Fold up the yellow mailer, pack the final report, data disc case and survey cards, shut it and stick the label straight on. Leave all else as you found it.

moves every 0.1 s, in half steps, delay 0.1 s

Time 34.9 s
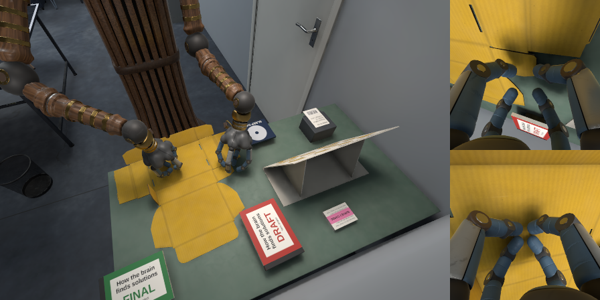C554 R432705379522597511591483463018t500482671i519500674m500519673r482501672e323604404 L499700375483588456532547582044t500531679i532500679m500468679r468500679e460630497

Rt500490507i506500503m500506503r491499505 L486512496
Rt500489507i505500502m500505502r490499505 L478508494t500504502
Ri505500502m500505502 L471508491t500505502
R503516504r489500505 L469502490t500505502
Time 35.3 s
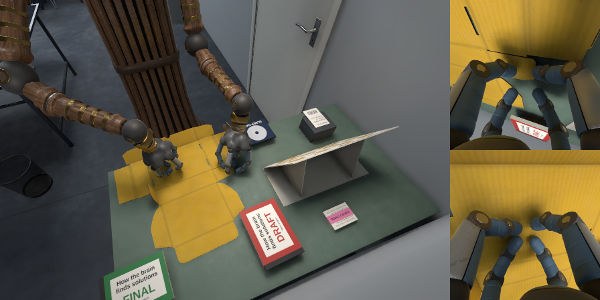C554 R432704378522597510591483463026t500481672i526500677m500526677r481500673e323604404 L498702375485589456532547583041t500529678i532500679m500468679r468500679e460630497

Ri503500501m500503501r490500505 L472490494
Rt500490506 L475474497t500503502
Rt500491506i499500500m500499500r492502505 L478456499t500499500
Rt500492505i498500499m500498499r494502504 L469442495498498508500t500496499
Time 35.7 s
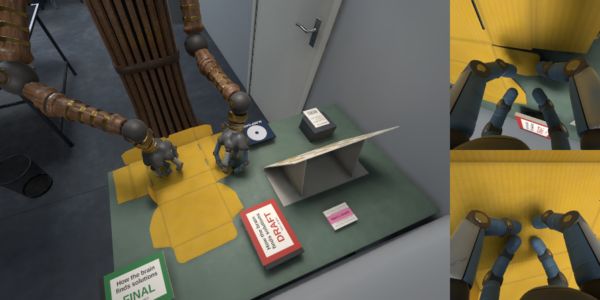C554 R432704378522597510591483463031t500479672i529500678m500529678r479498673e323604403 L496697373485589456533546582050t500538681i532500679m500468679r468500679e460630497

Rt500493505i496500499m500496499r495502504 L453434487498498510500t500494498e488500492
L431438477495500515500t500493498
Ri499500499m500499499 L412454466493500521500
Rt500492505i501500500m500501500r493501504 L407482459490498526500t500499500
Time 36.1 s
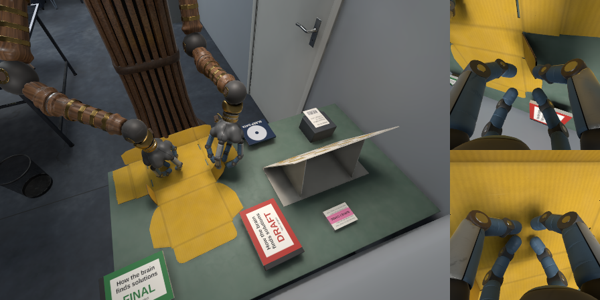C554 R432704378522597510591483463027t500479672i526500677m500526677r479499673e323604403 L487683370480586454530550581041t500529677i532500679m500468679r468500679e458630497

Rt500491506i503500501m500503501 L411510459489500528500t500503502
Rr491501505 L427530468487500529500
Rt500490506i503500501m500503501 L445550477487500529500t500502501
Rm500502501 L464562488488500525500
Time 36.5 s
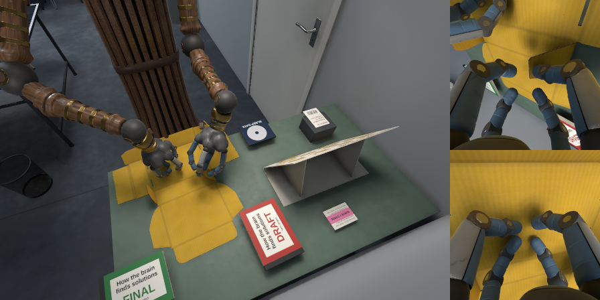C554 R432704378522597510591483463029t500480672i528500678m500528677r479499673e323604404 L468686361464577448519561577043t500530679i532500679m500468679r468500679e456630496

Rr490501505 L479566493491500520500
Rm500501501 L490554498494500513500t500502500
Ri501500500 L497526501
Rt500489506m500501500
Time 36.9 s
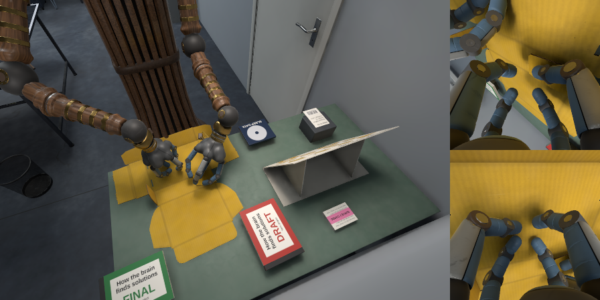C554 R432704378522597510591483463031t500479672i529500678m500530678r479499673e323604403 L464698360455569444511567573041t500528677i532500679m500468679r468500679e457630494

Lt500505502
Lt500506503
Rt500490506 L501486503503500495500t500499502i494500500m500506500r505500500
Rt500491506i498500500m500498500r492501505 L503458504508500484500
Rt500492505i497500499m500497499r493501504 L511440505511500472500t500495500i494500500m500506500r505500500
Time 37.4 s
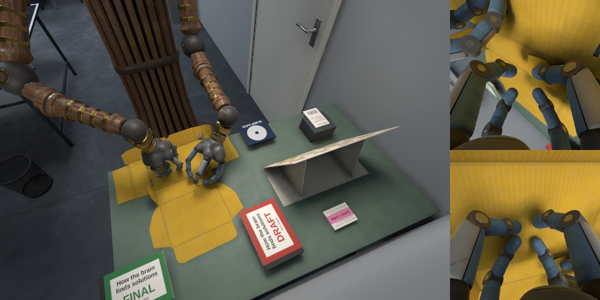C554 R432704378522597510591483463032t500479672i530500678m500530678r479499673e323604403 L464697360456570444512566574042t500530679i531500679m500469679r468500679e457630495

L522438510515500463500t500495500i494500500m500506500r505500500
Rt500491505i499500499m500499499r492501504 L532456517524500463500t500495500i494500500m500506500r505500500
Ri501500500m500501500 L542482519533502467500t500495500i494500500m500506500r505500500
Rt500490506i502500501r491501505 L545504521539502474500t500495500i494500499m500507499r506500500
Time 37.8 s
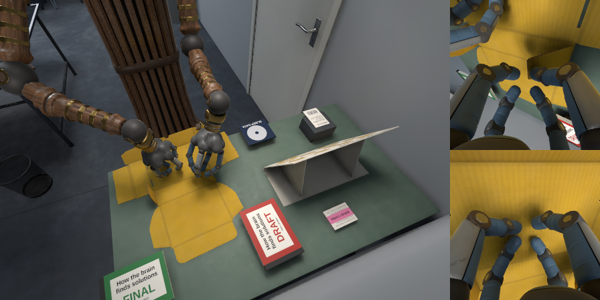C554 R432704378522597510591483463029t500479672i528500677m500528677r479499673e323604403 L469686362475585453527552581028t500524679i524500680m500476680r475500679e456630494

Rt500491506i501500501r492501505 L540516519538502485500t500495500i494500499m500507499r506500500
Rt500492506i498500500m500498500r494501504 L532520517534502494500t500495500i494500500m500506500r506500500
Rt500492505i497500499 L521518512529502496500t500495500i495500500m500505500r506500500
Ri498500499r493501504 L512512508520500496500t500495500i495500500m500506500r506500500
